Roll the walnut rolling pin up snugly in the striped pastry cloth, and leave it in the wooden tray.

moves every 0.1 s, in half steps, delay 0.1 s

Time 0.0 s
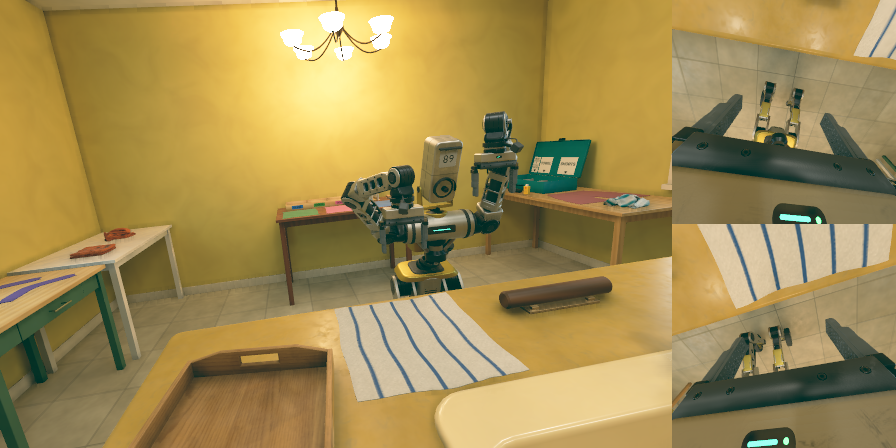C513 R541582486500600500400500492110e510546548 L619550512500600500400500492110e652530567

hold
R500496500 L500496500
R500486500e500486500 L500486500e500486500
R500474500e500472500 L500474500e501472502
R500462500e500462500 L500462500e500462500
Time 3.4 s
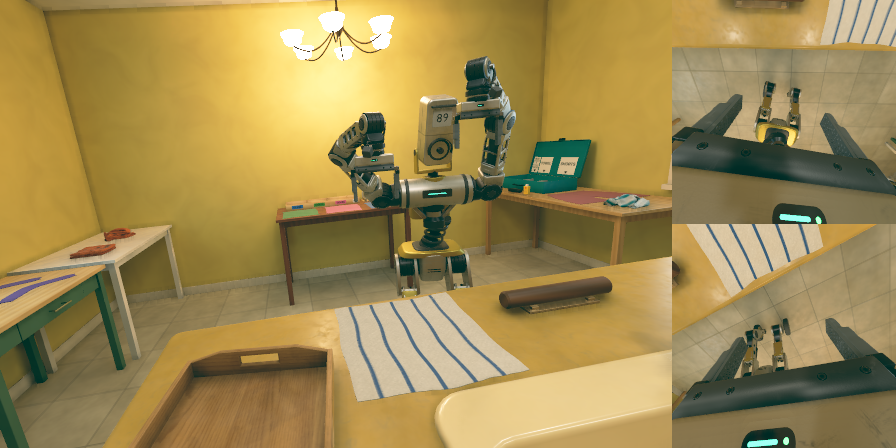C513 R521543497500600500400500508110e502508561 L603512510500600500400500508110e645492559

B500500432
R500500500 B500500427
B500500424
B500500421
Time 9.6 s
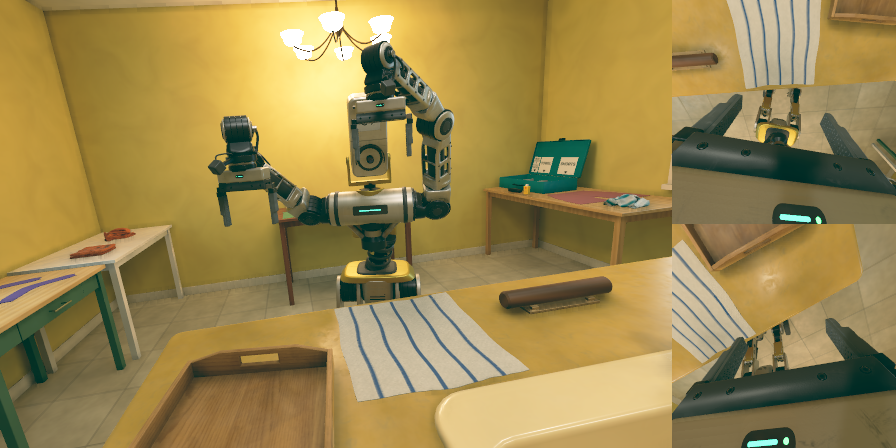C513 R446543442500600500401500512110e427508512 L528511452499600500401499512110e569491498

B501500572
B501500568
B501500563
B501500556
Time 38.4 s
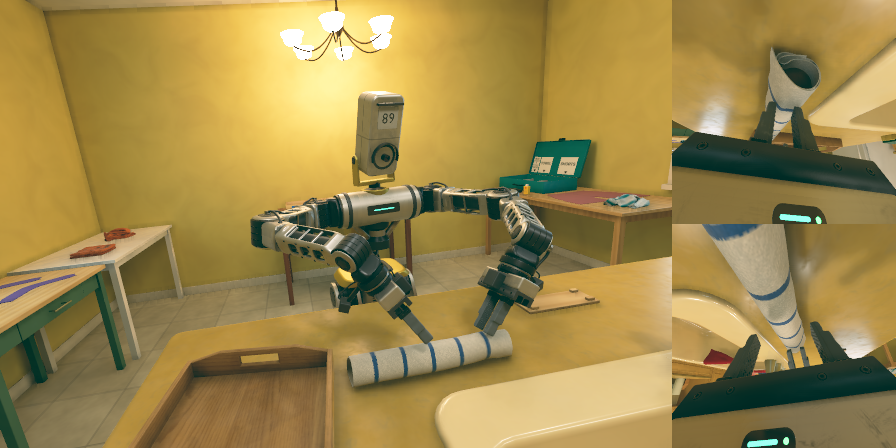C513 R533598404558581496488514598071e449551456 L566603408445581478521488403023e616554490

R501512497
R502524496500498500500
R501538494500496500500
R500548493500496500500
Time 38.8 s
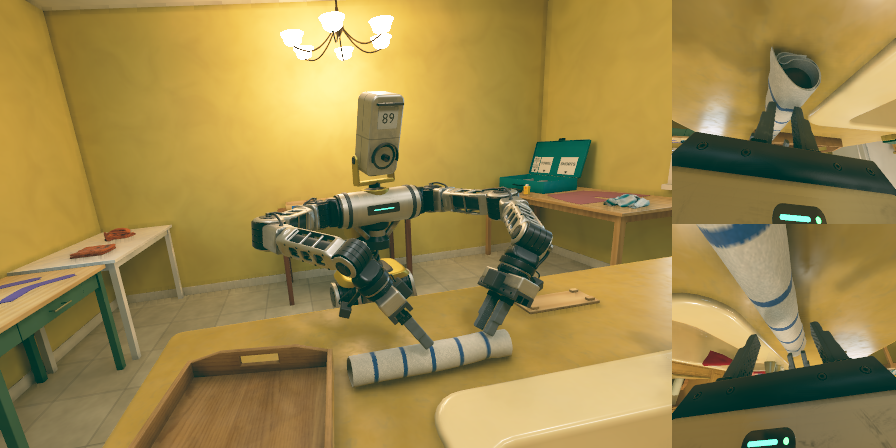C513 R533602403558581497487514598071e449552456 L566603408445581478521488403023e616554490

R502550492500496500500
R503542493500496500500
R501530494
R498516497
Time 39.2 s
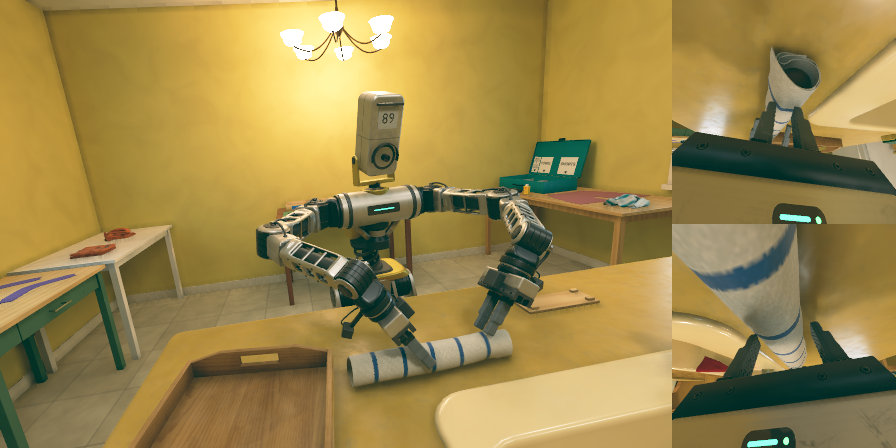C513 R533611402559581498484513598071e452557455 L566603408445581478521488403023e616554490

hold
hold
R502500499500500500460
R502500499500500500460
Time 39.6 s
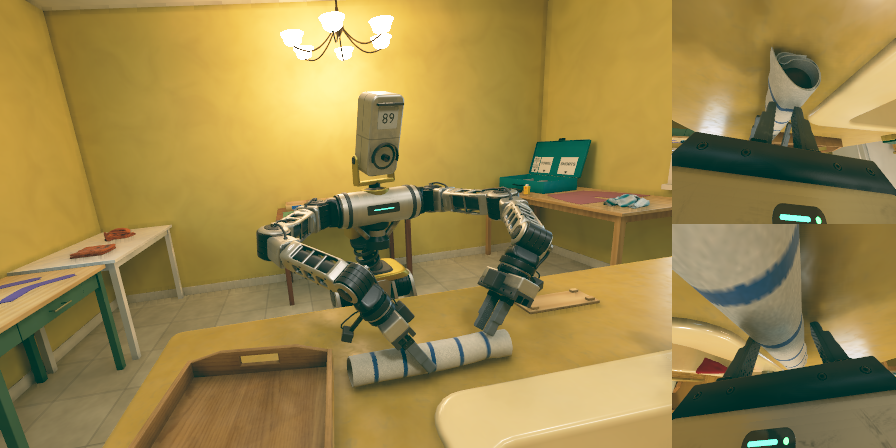C513 R533612401559581498484514598071e452558455 L566603408445581478521488403023e616554490

R500502500500500500460
R500502500500498500490
R500502500501498502490
R500502500501500502490
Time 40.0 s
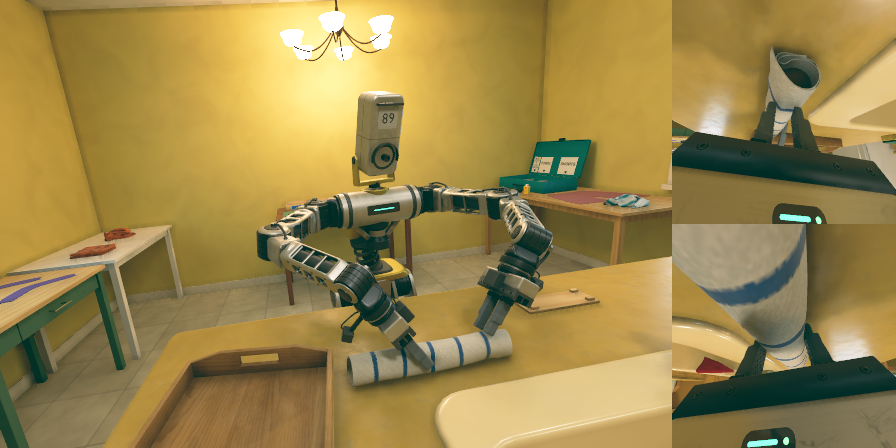C513 R533612401559581498484514598048e452558455 L566603409445581478521488403023e616554490

hold
hold
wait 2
R500498500 L512490504
R501492502 L523468506
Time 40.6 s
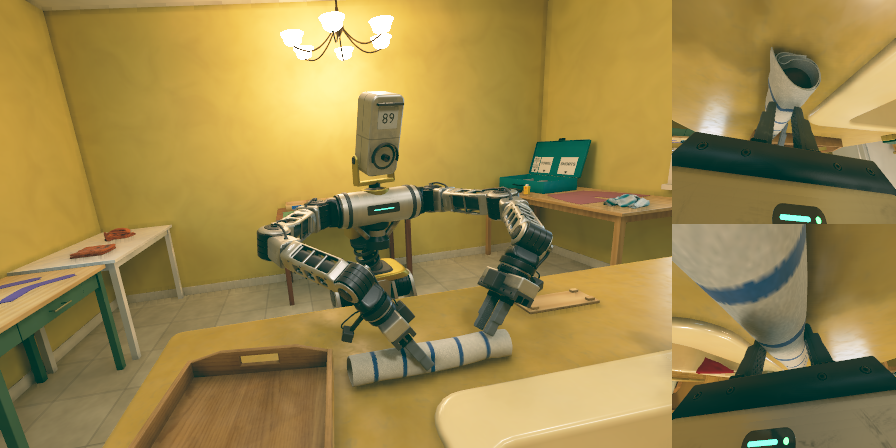C513 R533612401558581498484514598048e452558455 L566603409445581478521488403023e616554490

R499484503 L533450510
R501470504 L539440515e525466517
R498448508e489470505 L545440528e539460530
R497428514e482460509 L548440540
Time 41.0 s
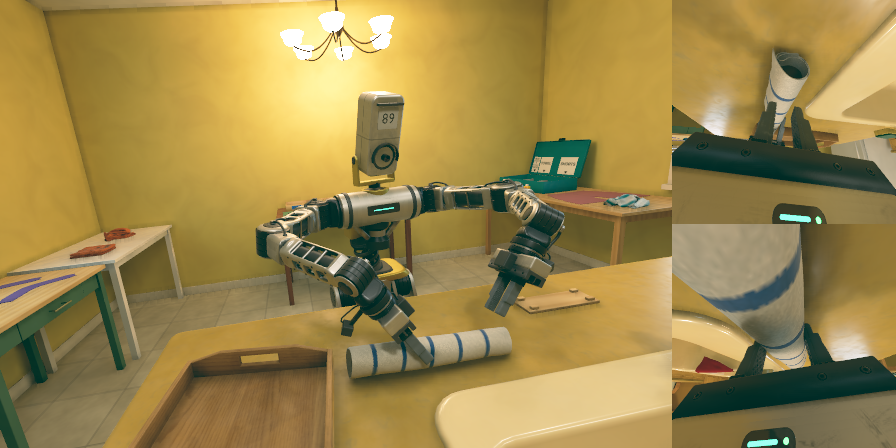C513 R533608402558582499484513598048e452557455 L574592411445581478521488403022e620549492

R493416514499502498500e479458512 L554438549
R486418512501506497500 L554438553502500499500
R464438493502520496500 L551452555503498493500
R441464472503536498500 L544472560506498487500
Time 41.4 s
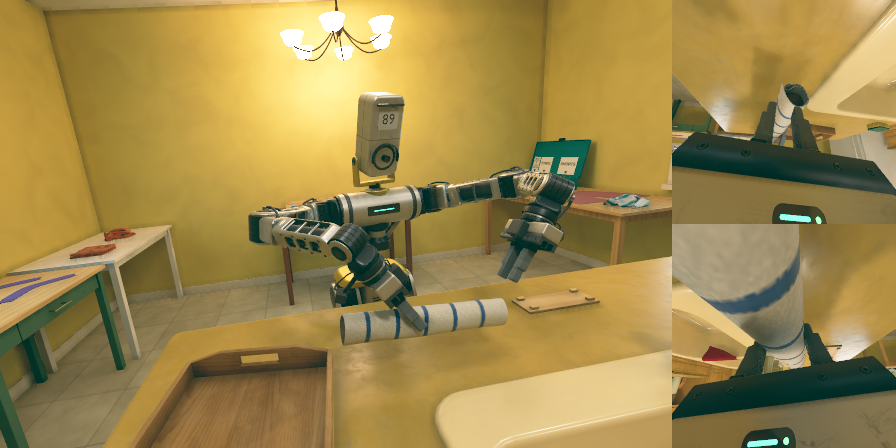C513 R530591404558581496488513598048e448548457 L585579422446582479521489403022e631542502

R416482452503550498500 L541488562508498483500
R401492441504560495500 L540496565511498481500
R393498436504564495500 L541498569510496479500e527472545
R392498437504564495500 L541498569510496479500
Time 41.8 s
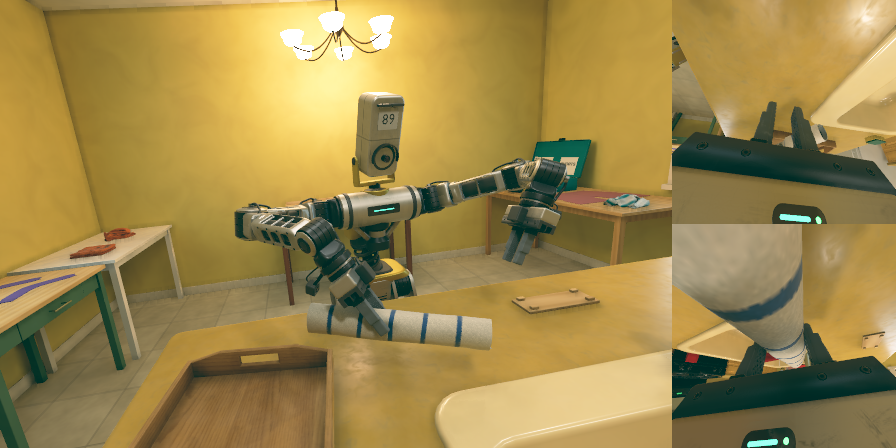C513 R511588394555580476527510596048e437546462 L594577436458589483522492403022e639537512

R390496438504564495500 L541498569510496479500
R390498438505566497500 L541498569510496479500
R390496438503566498500 L541496569510496479500
R388494439502564496500 L541496569512496478500
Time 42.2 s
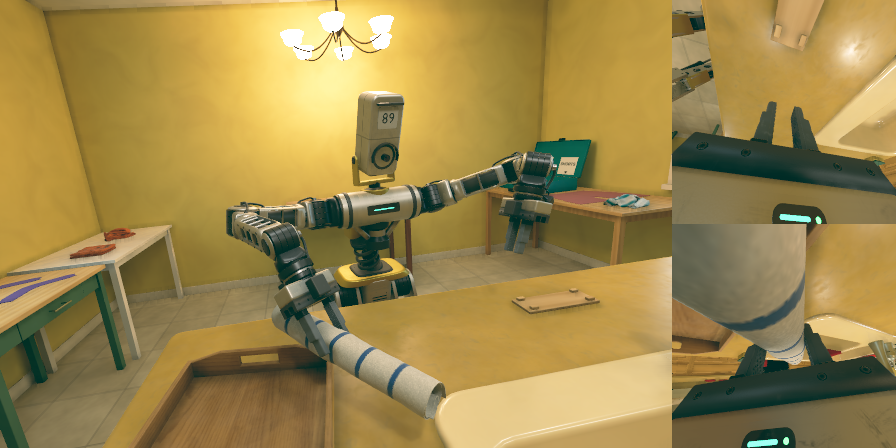C513 R487588380540580455570506572048e431545467 L603576451473596488524495403022e644532523

R387496441502564496500e503488501 L541496569512496478500
R388498442505564497500 L541496569510498479500e512488544
R393496446503562498500 L540496567510498479500
R400496451503558498500 L536494562510496482500
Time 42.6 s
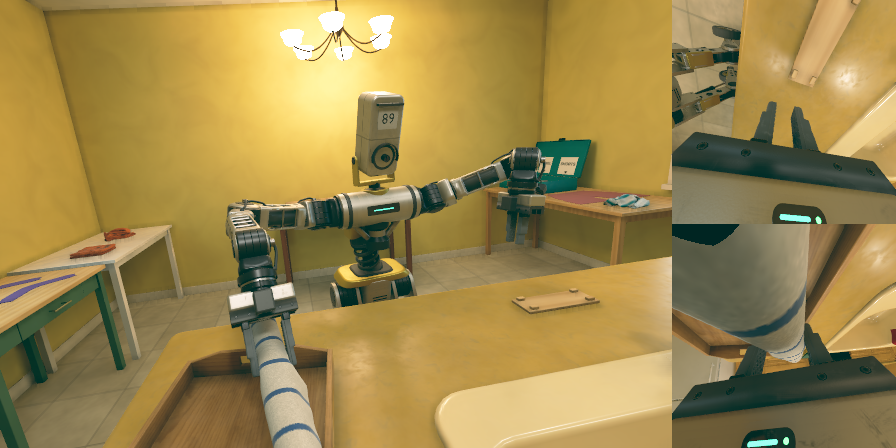C513 R463588367517581444595501531048e431543467 L612575466490599495526498403022e648530533

R423498462502546499500 L527496549507496486500
R450498475500530500500 L521498532505498489500
R475498488500514500500 L511500517
hold
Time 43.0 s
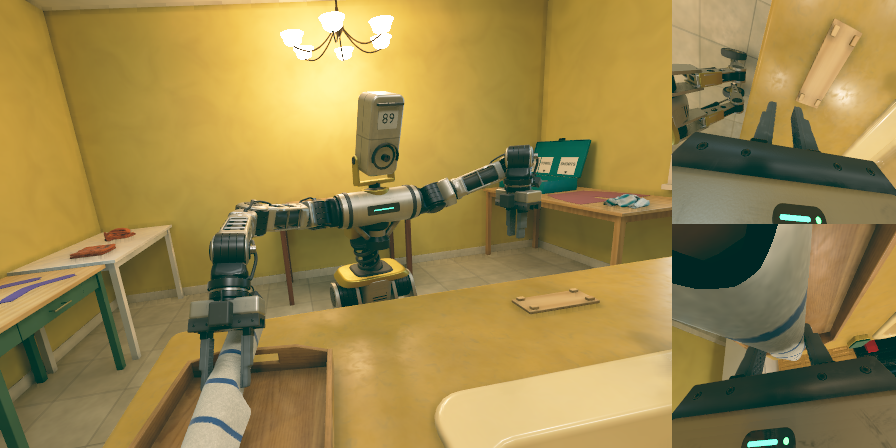C513 R447588359501582443600500502048e437543463 L618575476499600499528500404022e650530539

R502498499500502500500
hold
R501498502498500501500
hold
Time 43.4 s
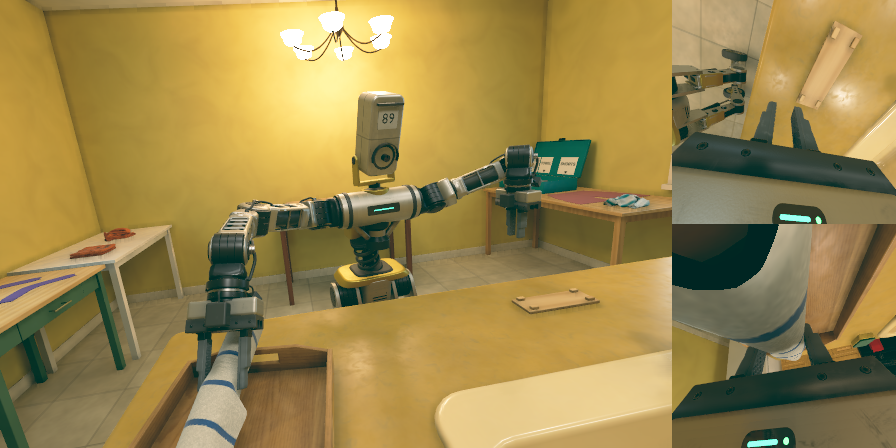C513 R447588359500582443600500500048e439543462 L618575476500600500528500404022e650530540

hold
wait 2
R500506500
R500520500
R502546499
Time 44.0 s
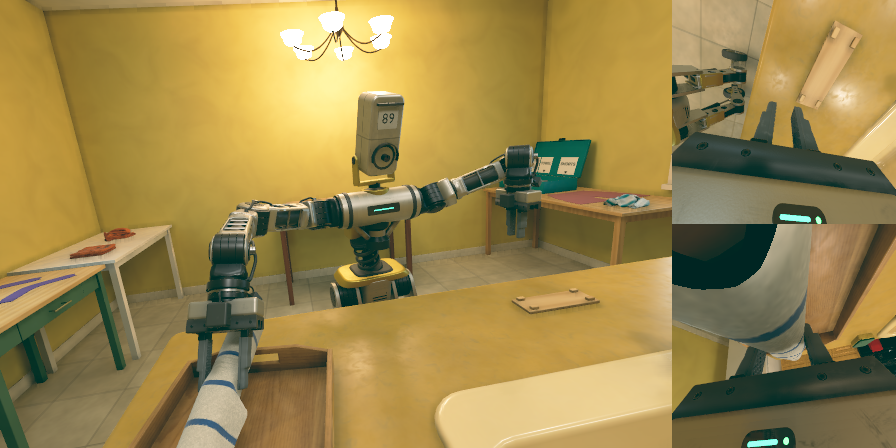C513 R447589359500582443600500501048e438544462 L618575476499600500528500404022e650530540

R503566498497500499500
R502572499
R502566499499498498500
R502546499
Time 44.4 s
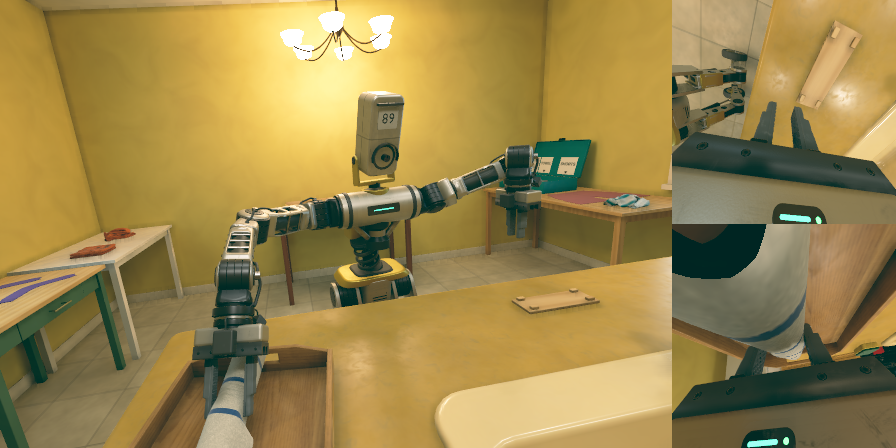C513 R448602359500582443600500501048e438549462 L618575476499600500528500404022e650530540

R502528499
R500514500
R501510502500500500524
hold
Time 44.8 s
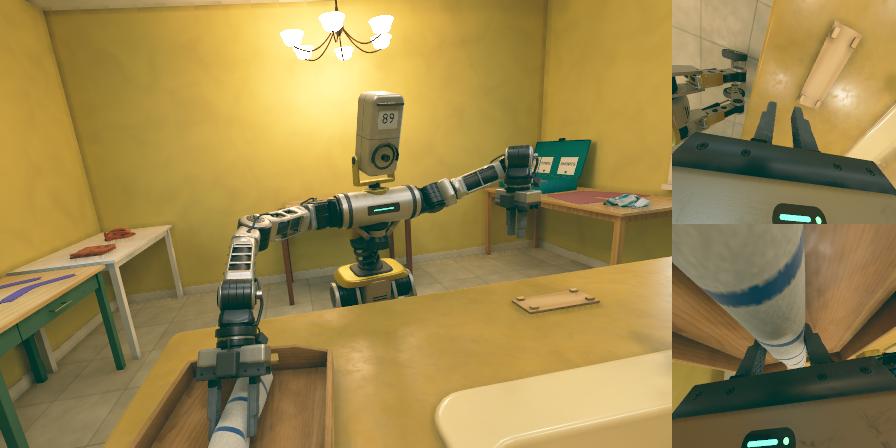C513 R448609358501582442600500501048e438553461 L618575476499600500528500404022e650530540

hold
R498502501
hold
hold
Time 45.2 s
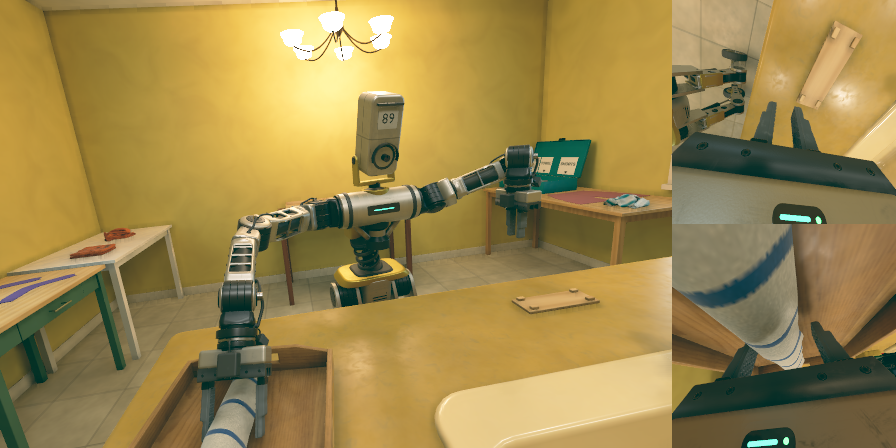C513 R448610359501581442600500501072e438553461 L618575476499600500528500404022e650530540

hold
hold
R500490500
R500474500
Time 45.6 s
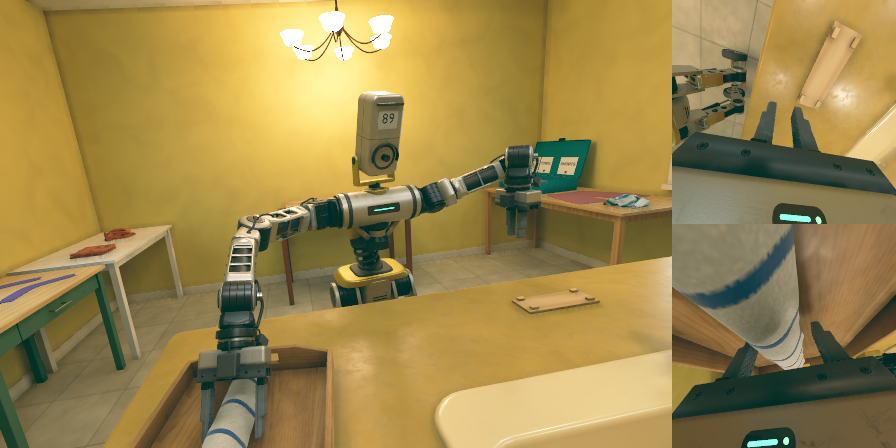C513 R448610359501582442600500501072e438553461 L618575476499600500528500404022e650530540

R500446500
R501422502
R502410511
R505412526
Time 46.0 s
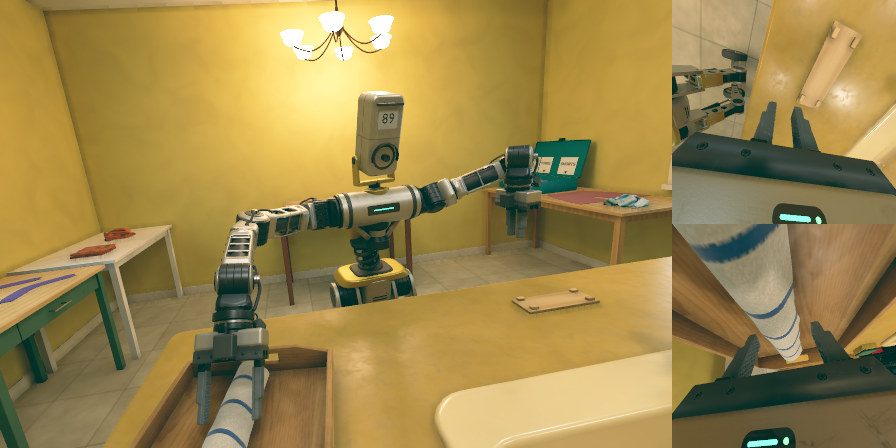C513 R448599359501582442600500501072e437548462 L618575476499600500528500404022e650530540

R509420547e463452534
R511428564e451458546
R511430574
R512432576
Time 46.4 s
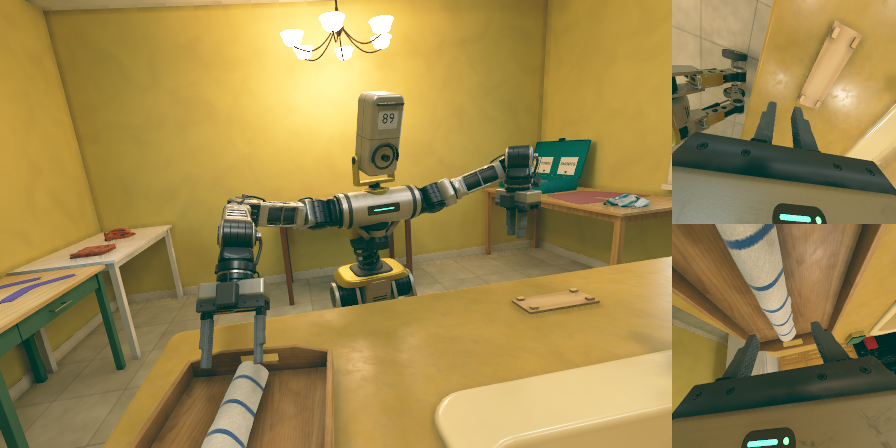C513 R450581368501581442600500501072e429539470 L618575476499600500528500404022e650530540

R513444563
R509458547
R505476526
hold
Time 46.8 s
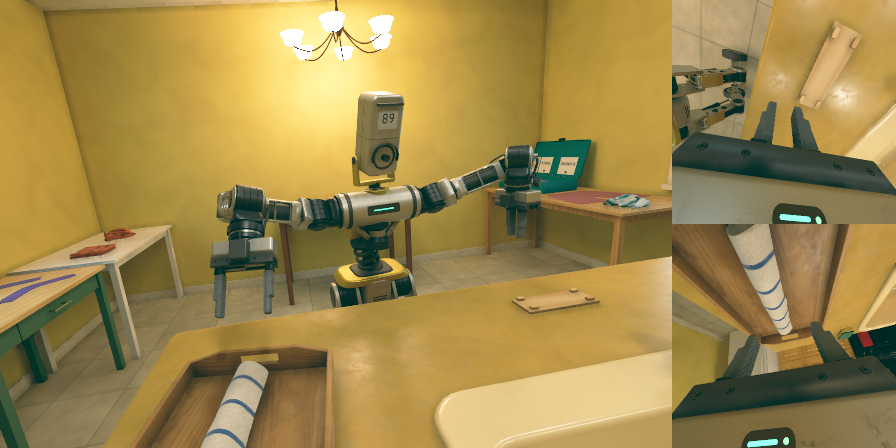C513 R452568382501581442600500501072e421537478 L618575476499600500528500404022e650531540

hold
hold
hold
hold
